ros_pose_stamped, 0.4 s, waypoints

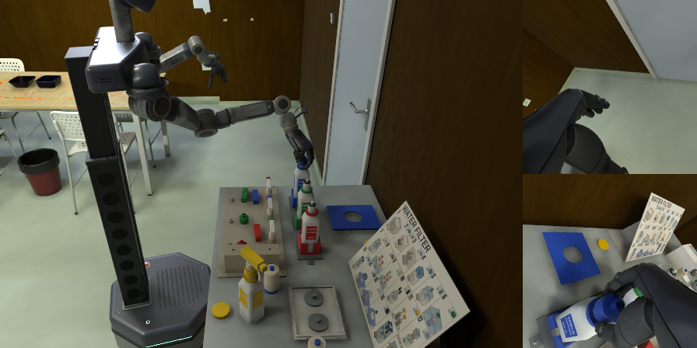R 620 -173 198, 0 -1 -100, 41 -91 1, 28, tips 15 24 124, 24 68 125, 6 67 125, -10 43 56, -22 42 51. L 412 500 313, 0 0 -100, -79 -62 0, 96, tips 15 12 123, 21 -106 124, 4 -106 125, -13 -107 122, -28 -104 102. Base. Camera 104 -1419 986, 23 82 -53, 96 -27 0
right_pose: {position: {x: 0.6196, y: -0.1735, z: 0.1981}, orientation: {x: 0.978, y: 0.210, z: 0.000, w: 0.003}}
right_gripper: {position: 0.0283}
right_thumb: {thumb_x: 0.0150, thumb_y: 0.0245, thumb_z: 0.1240}
right_index: {index_x: 0.0243, index_y: 0.0681, index_z: 0.1253}
right_middle: {middle_x: 0.0064, middle_y: 0.0675, middle_z: 0.1252}
right_ring: {ring_x: -0.0101, ring_y: 0.0426, ring_z: 0.0560}
right_little: {little_x: -0.0219, little_y: 0.0418, little_z: 0.0512}
left_pose: {position: {x: 0.4118, y: 0.5002, z: 0.3128}, orientation: {x: 0.899, y: -0.437, z: -0.001, w: 0.001}}
left_gripper: {position: 0.0960}
left_thumb: {thumb_x: 0.0151, thumb_y: 0.0121, thumb_z: 0.1231}
left_index: {index_x: 0.0211, index_y: -0.1057, index_z: 0.1242}
left_middle: {middle_x: 0.0040, middle_y: -0.1062, middle_z: 0.1253}
left_ring: {ring_x: -0.0125, ring_y: -0.1069, ring_z: 0.1215}
left_little: {little_x: -0.0281, little_y: -0.1044, little_z: 0.1022}
base: {forward: 0.0000, left: 0.0000, turn_left: 0.000}

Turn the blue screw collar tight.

right_pose: {position: {x: 0.6191, y: -0.1751, z: 0.1957}, orientation: {x: 0.975, y: 0.223, z: 0.002, w: 0.000}}
right_gripper: {position: 0.0133}
right_thumb: {thumb_x: 0.0200, thumb_y: 0.0650, thumb_z: 0.1055}
right_index: {index_x: 0.0213, index_y: 0.0466, index_z: 0.1173}
right_middle: {middle_x: 0.0054, middle_y: 0.0470, middle_z: 0.1162}
right_ring: {ring_x: -0.0105, ring_y: 0.0421, ring_z: 0.0565}
right_little: {little_x: -0.0215, little_y: 0.0418, little_z: 0.0512}
left_pose: {position: {x: 0.4119, y: 0.5001, z: 0.3129}, orientation: {x: 0.899, y: -0.437, z: -0.001, w: 0.000}}
base: {forward: 0.0000, left: -0.0001, turn_left: 0.000}
